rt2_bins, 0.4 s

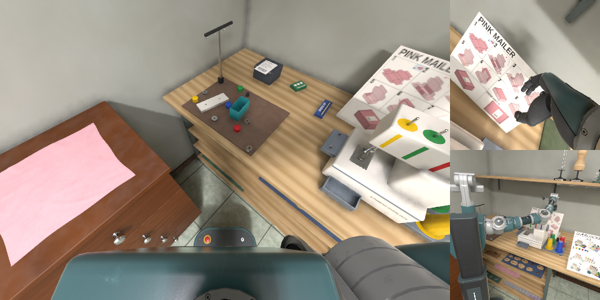R 420 -758 279, 0 0 -100, 82 -58 0, 47, tips 15 16 125, 24 77 125, 7 78 126, -10 41 66, -21 39 59. Base. Head 0 59. Camera 119 -7 542, 52 0 -86, 0 -100 -1

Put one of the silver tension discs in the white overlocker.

0 128 128 128 128 128 128 130 128 128 128 128 128 128 128 128 128 128 128 128 128 128 128 128 128 179 128 128
